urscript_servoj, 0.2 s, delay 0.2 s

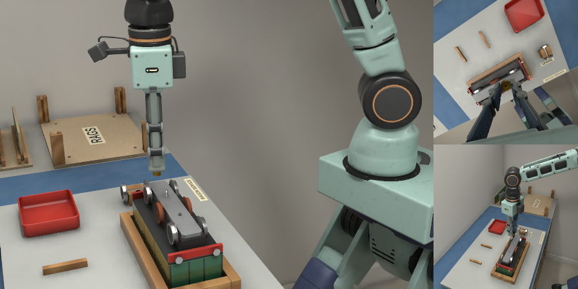R joints 43 20 41 94 -14 71 -150, 492 -84 192, -1 0 -100, -49 -87 0, 25. Torso joints 303. Base. Camera 938 696 568, -55 -75 -37, -81 59 0
servoj([0.7421, 0.3461, 0.7109, 1.6491, -0.2362, 1.2420, -2.6152])
rq_move(209)
set_torso([0.303])
set_base([0.000, 0.000, 0.0000])

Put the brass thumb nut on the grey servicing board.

servoj([0.6504, 0.5397, 0.6064, 1.3881, -0.3049, 1.3165, -2.4060])
rq_move(216)
